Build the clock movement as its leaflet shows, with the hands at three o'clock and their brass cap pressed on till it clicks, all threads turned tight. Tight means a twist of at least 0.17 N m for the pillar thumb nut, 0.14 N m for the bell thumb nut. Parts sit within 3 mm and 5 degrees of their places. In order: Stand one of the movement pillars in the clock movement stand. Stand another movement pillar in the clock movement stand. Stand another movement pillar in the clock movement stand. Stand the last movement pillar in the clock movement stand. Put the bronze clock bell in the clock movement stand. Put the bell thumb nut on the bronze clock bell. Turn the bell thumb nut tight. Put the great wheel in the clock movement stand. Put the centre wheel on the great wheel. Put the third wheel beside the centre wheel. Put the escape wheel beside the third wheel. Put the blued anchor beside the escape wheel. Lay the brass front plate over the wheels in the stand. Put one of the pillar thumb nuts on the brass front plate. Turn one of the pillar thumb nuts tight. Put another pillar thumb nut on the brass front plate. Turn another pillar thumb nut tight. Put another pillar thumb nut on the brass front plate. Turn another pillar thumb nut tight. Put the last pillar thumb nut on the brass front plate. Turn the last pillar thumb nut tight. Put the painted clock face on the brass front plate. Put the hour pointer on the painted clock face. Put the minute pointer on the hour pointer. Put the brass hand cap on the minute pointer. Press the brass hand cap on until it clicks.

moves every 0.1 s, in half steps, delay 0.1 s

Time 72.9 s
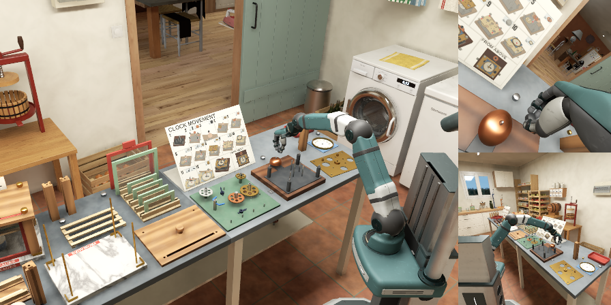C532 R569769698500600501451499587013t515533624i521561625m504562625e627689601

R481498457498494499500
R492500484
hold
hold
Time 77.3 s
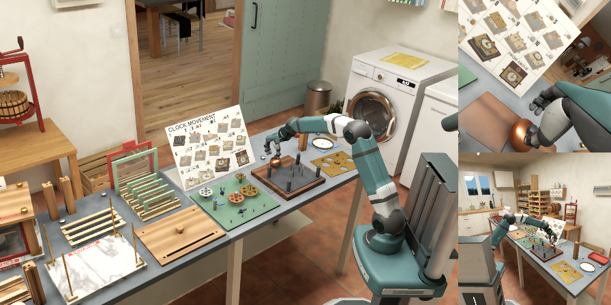C532 R559771688501600500444500583035t510519624i521569625m504569625e624688598

R532500459499502502500t504504500
R542498487500506500500t499499500
R546500515498508499500t495498500
R557500530498512499500t497498500
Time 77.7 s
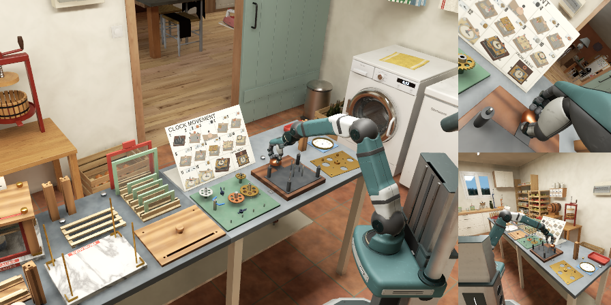C532 R564772681500600501444499583031t517526624i521569625m506574626e627683592

R563500535500512500500m498491498
R538500540500510500500m499487497
R506500548i497487498m500495499
R475500550500500500500m500500501
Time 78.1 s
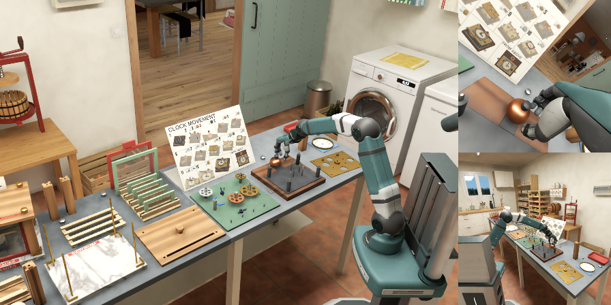C532 R572771689500600500450500587030t516524624i521572626m504568625e630684594

R464502539i500499500m500502501
R462500514500496500500
R461498490500494500500
R457498478500492500500
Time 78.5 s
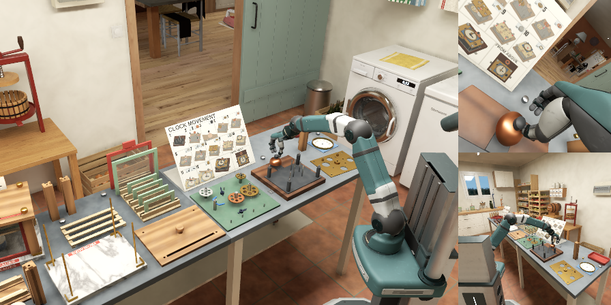C532 R565772695500600500449500586031t511523624i521569625m504569626e626689600

R456500471502492501500t508502501
R470500457502492501500t514504502
R493502443t521508502
R514504445t521514500
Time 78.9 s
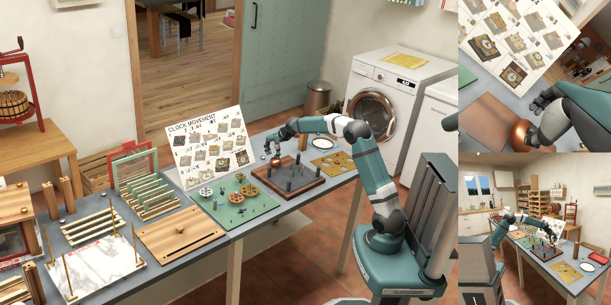C532 R559771688501600501443500582035t510519625i521569625m504569626e624688598

R534500460t504503500
R542498487498506499500t498499500
R546500515498510499500
R557500530498512499500m499497499
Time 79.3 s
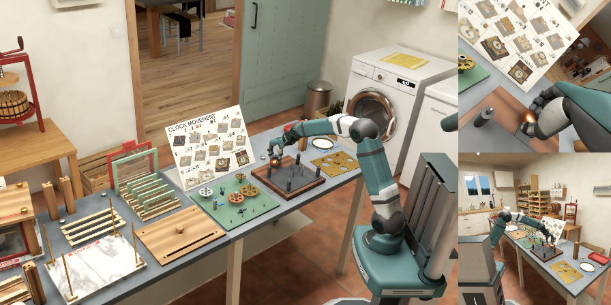C532 R564772681500600501445500583031t517525625i521569625m506574627e627683592

R563500537500512500500m498491498
R539500542m499486496
R508500549i497487498m500494498
R478500549m500500499
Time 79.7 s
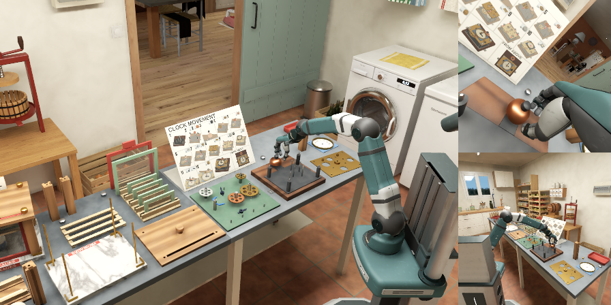C532 R572771689500600501450499587030t516525625i521571626m504567625e630684594

R462500539500498500500i500499500m500502501
R460498514500496500500
R461500490500494500500
R460500477500492500500m500501500
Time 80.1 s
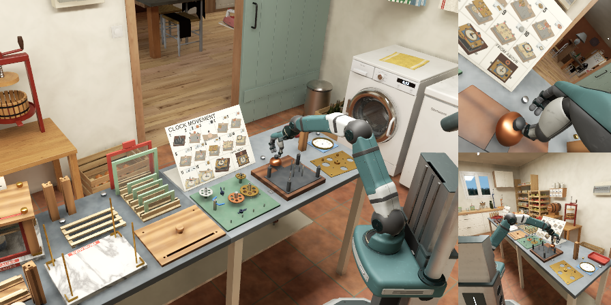C532 R565772695501600500448500586031t511523624i521569625m504569625e626689600

R456500471500492500500t508502500
R470500457500494500500
R490500444501496503500t523506502
R514500445t521514500
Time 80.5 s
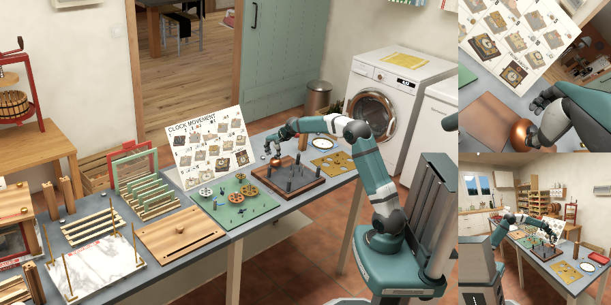C532 R559771688501600500444500583035t509519624i521569625m504570625e624689598

R534500460t505504500
R544498488498506499500t498500500
R548500515498510499500
R556502532498512499500m499498500
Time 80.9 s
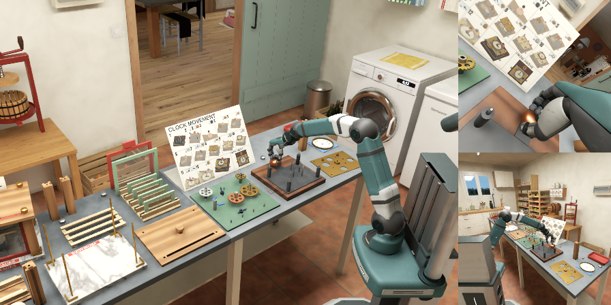C532 R564771681500600501445499583030t517526624i521569625m506573626e627683592

R564502538498512499500m497492499
R540504540m498486497
R509504547i497488498m500494498
R476502548i499493499m500499500
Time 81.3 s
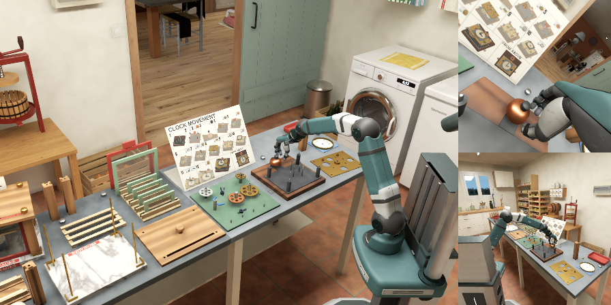C532 R572771689500600500450500587030t516525624i521571626m504568625e630684594

R462500539500498500500i500499500m500502501
R462500514502496501500
R461500490502494501500
R457500478500492500500t501500500i500501500
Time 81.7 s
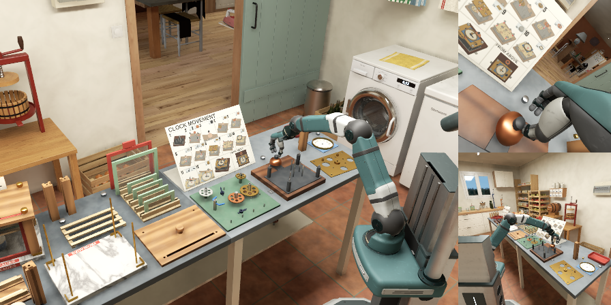C532 R565772695500600500448500586030t511523624i521568625m504569625e626689600

R456500471500492500500t507501501
R470500457500494500500t514503501
R493498443502496501500t523507502
R514500445t521514500
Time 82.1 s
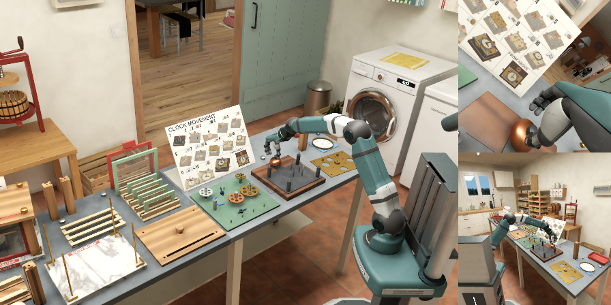C532 R559771688501600500444500583035t509519625i521569625m504569625e624688598

R530500458t505503500
R523500475t498500500
R510502491498502499500t496498500
R504500502
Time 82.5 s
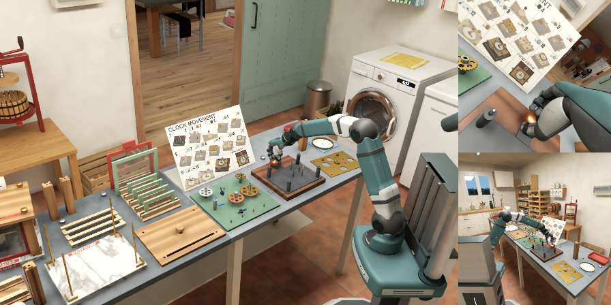C532 R563772680500600501443499582028t517526624i521569625m504569625e627683592

hold
R506500502
R521500513500504500500t499500500
R539500525500508500500
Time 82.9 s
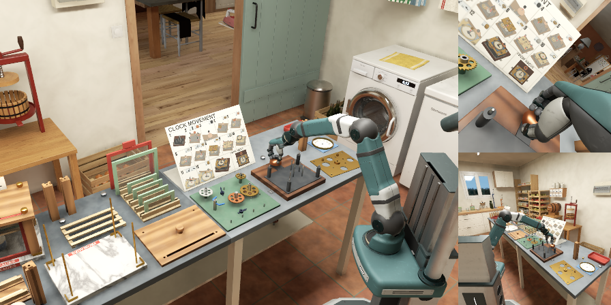C532 R563772681500600500444500583030t516524624i521569625m505569626e627683592

R555500534500512500500
R567500543500514500500m497499499
R556502563
R536506574m492489497
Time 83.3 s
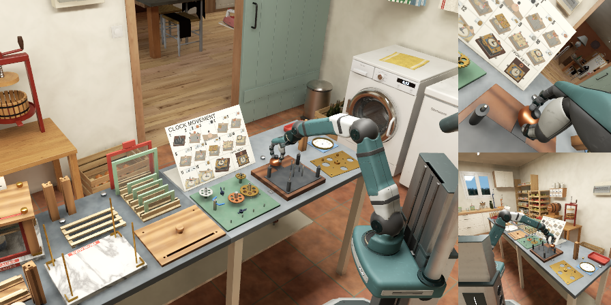C532 R567771684500600501448499585037t515524624i524573626m508580627e628683592

R500504558i498492499m497494499
R469498539500500500500i500498499m499499500
R460500514500496500500m501500501
R459500490502492501500
